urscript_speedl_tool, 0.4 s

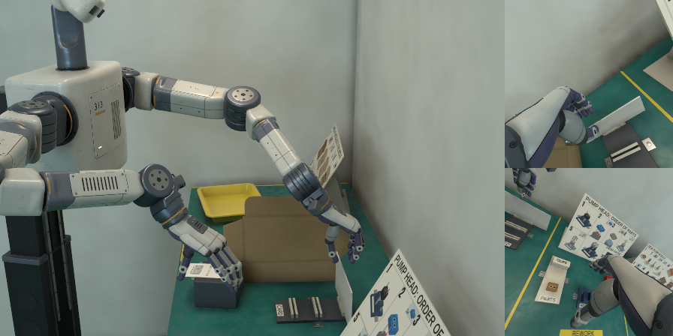R -99 603 1141, 0 100 0, 97 0 -25, 96, tips 15 -12 123, 21 106 124, 4 106 125, -13 107 122, -28 104 102. L 212 698 1413, 0 100 0, -100 0 -4, 25, tips 15 -27 124, 21 -67 126, 4 -67 126, -13 -68 122, -28 -70 109. Base. Camera 846, -1 31 95, 100 2 0

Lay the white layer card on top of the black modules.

speedl(in_tool([0.000, 0.000, 0.000, 0.00, 0.00, 0.00]), a=5) # right
rq_move(0) # right
set_thumb([0.000, 0.000, 0.000]) # right
set_index([0.000, 0.000, 0.000]) # right
set_middle([0.000, 0.000, 0.000]) # right
set_ring([0.000, 0.000, 0.000]) # right
set_little([0.000, 0.000, 0.000]) # right
speedl(in_tool([0.000, 0.000, 0.077, 0.01, -0.01, 0.01]), a=5) # left
rq_move(227) # left
set_thumb([0.000, -0.006, 0.000]) # left
set_index([0.000, 0.015, 0.000]) # left
set_middle([0.000, 0.016, 0.000]) # left
set_ring([0.000, 0.013, 0.000]) # left
set_little([0.000, 0.013, 0.000]) # left
set_base([0.000, 0.000, 0.000])
